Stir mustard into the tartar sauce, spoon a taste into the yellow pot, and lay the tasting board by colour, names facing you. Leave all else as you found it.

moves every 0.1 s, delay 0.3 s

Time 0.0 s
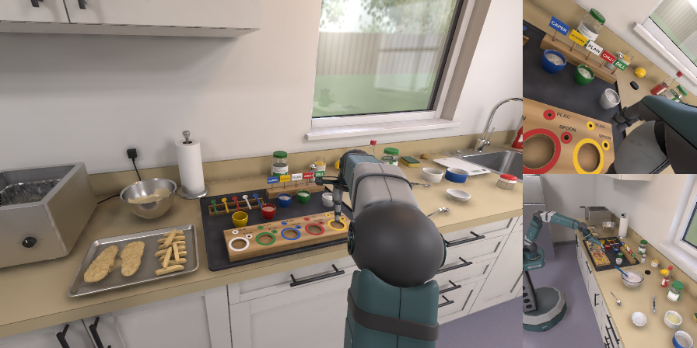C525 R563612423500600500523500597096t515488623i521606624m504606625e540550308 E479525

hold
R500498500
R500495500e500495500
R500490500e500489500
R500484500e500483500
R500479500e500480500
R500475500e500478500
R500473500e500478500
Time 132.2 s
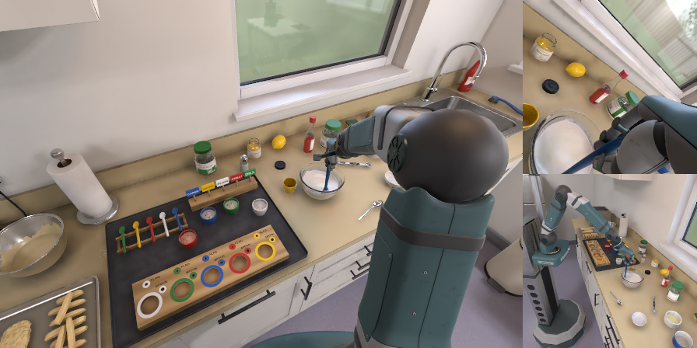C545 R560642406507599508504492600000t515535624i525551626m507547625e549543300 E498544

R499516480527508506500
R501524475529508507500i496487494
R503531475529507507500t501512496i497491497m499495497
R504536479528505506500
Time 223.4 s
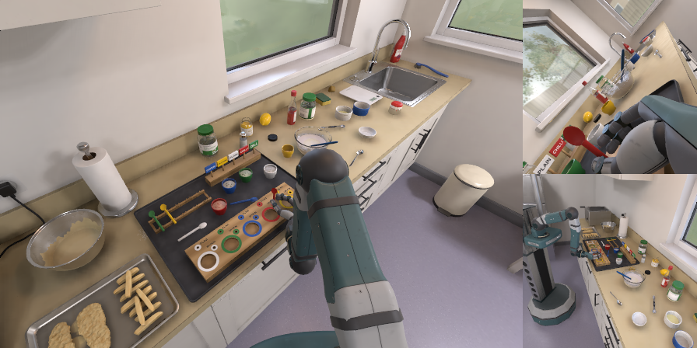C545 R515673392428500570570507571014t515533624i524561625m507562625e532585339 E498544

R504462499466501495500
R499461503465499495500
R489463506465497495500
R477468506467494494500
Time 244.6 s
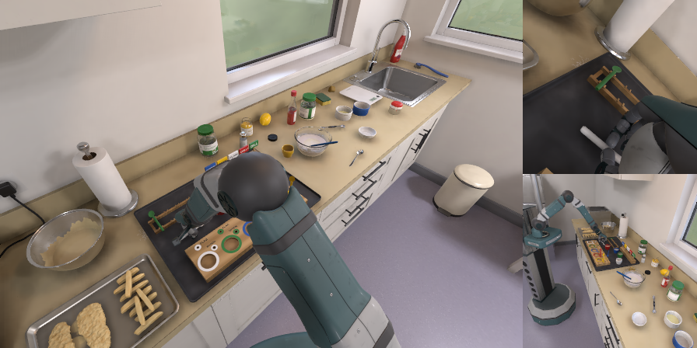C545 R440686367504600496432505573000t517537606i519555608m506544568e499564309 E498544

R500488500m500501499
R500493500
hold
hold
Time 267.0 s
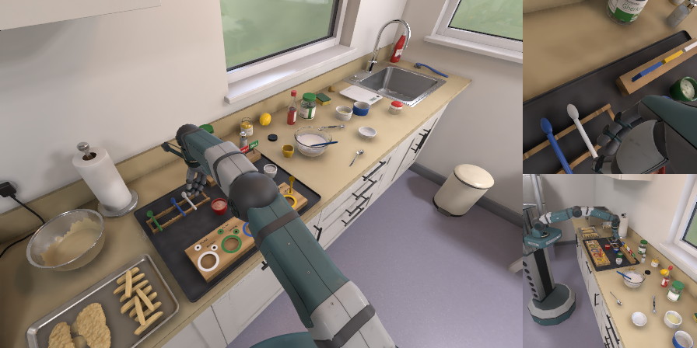C545 R440667397465581452544559568013t515533625i524561626m507561626e498592328 E498544

R494519509500502500500
R496513506
R498505502
hold
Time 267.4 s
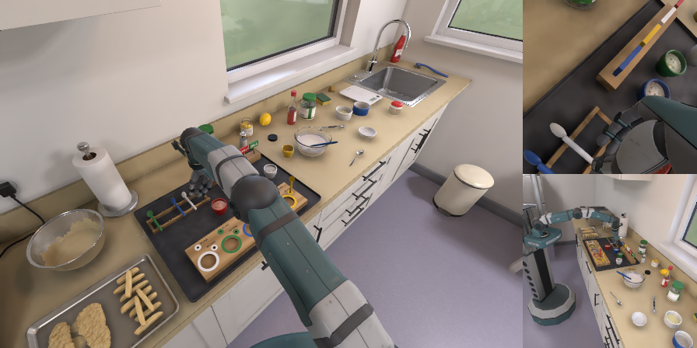C545 R441673400454580461561560552013t515533625i524561626m507561626e498598330 E498544

hold
R498502499500501500500
R495504498
R493507496500501500500
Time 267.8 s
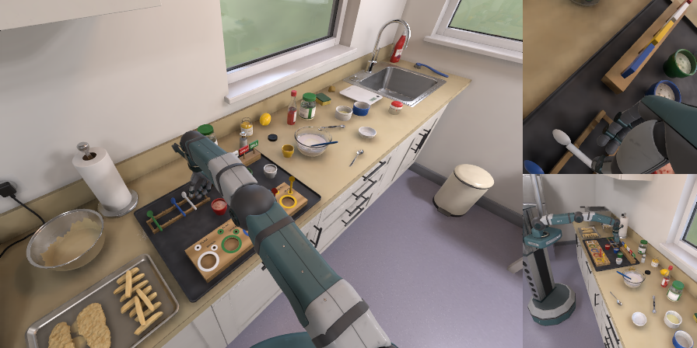C545 R439676402454580461561560552013t515533625i524561626m507561626e497604331 E498544

R492508495
R493509495
R494508496
R495507497
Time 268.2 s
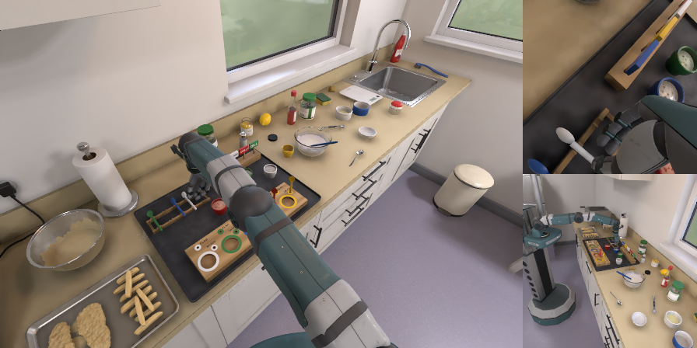C545 R438678401454580462561560551013t515533625i524561626m507561626e496606331 E498544

R496506497500499500500
hold
Rm500501500
R500501500
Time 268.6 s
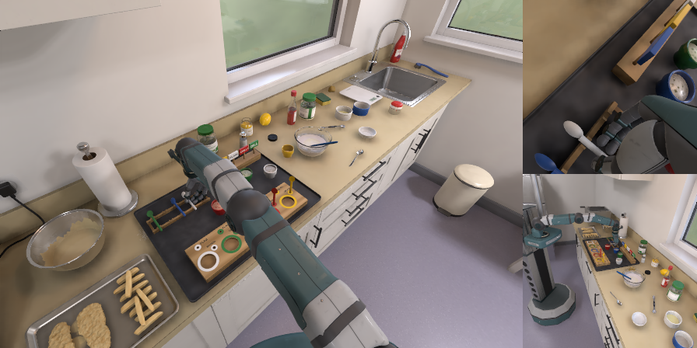C545 R435681399454580462561560551013t515533625i524561626m507561626e495608330 E498544

hold
Rt500506500i500494500m500496501
hold
Rt500506499i500494499m500495500
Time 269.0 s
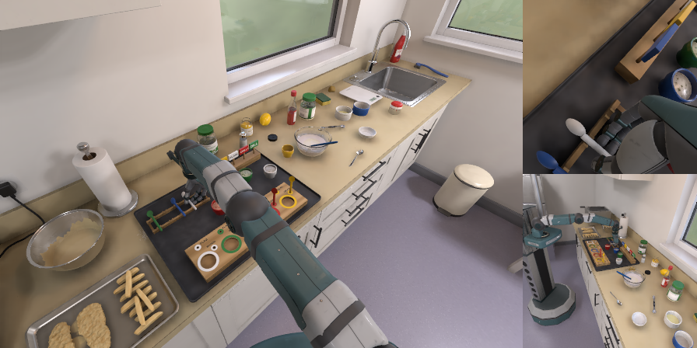C545 R434682399454580461561560552012t515533625i524561626m506559625e495609330 E498544

Rt500501499i500495499m500499499
Rt500506498i499497499m500497498
Rt500508498
hold
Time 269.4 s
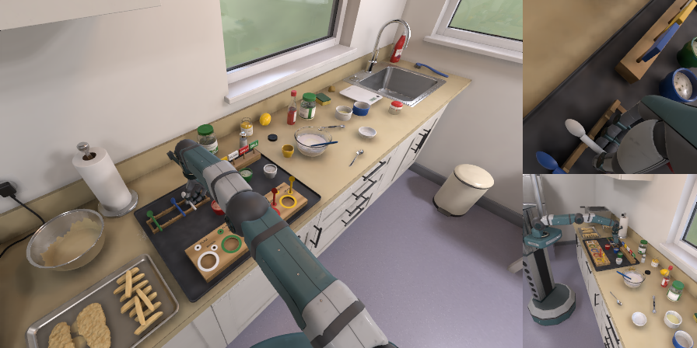C545 R435682399454580461561560552005t515536625i524556626m507556626e495609330 E498544

hold
Ri500497499
hold
hold
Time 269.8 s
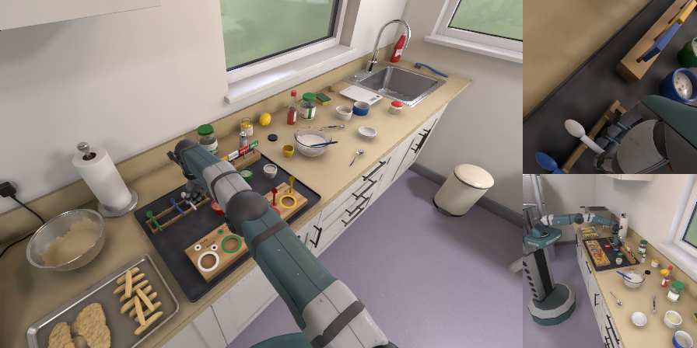C545 R434682399454580461561560552004t515537625i524556626m507556625e495609330 E498544

R500497500
R501493500
R502486499502501501500
R503482497504501503500
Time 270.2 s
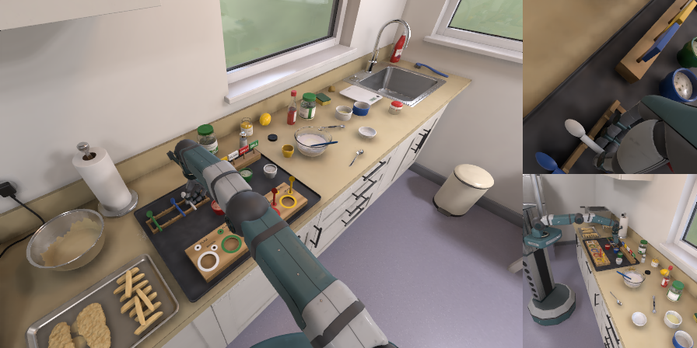C545 R434682399454580461561560552004t515537625i524556626m507556625e495609330 E498544

R505479493507501505500
R507481488510502508500
R510483483514503510500
R514485476516503513500
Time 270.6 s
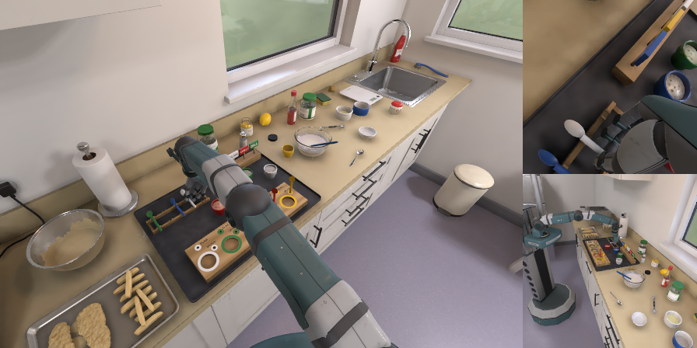C545 R435677398452580464560560553004t515537625i524556626m507556625e496599328 E498544

R518488472518503514500
R520491469518504515500
R521493469518504515500
R520493469518503516500t502507498i499496499
